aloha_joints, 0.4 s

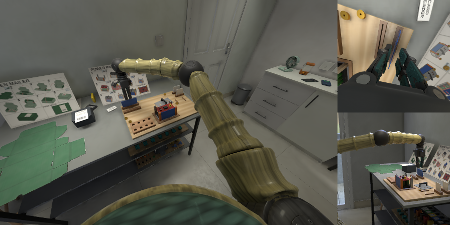R joints 101 8 74 60 107 84 -54, 920 78 125, -1 0 -100, 98 22 -1, 22. Torso joints 564. Camera 131 -23 618, 71 -21 -67, -28 -96 0
[1.767, 0.143, 1.289, 1.045, 1.873, 1.458, -0.934, 0.20, 0.564]

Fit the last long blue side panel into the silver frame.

[1.762, 0.145, 1.286, 1.048, 1.866, 1.447, -0.932, 0.20, 0.563]
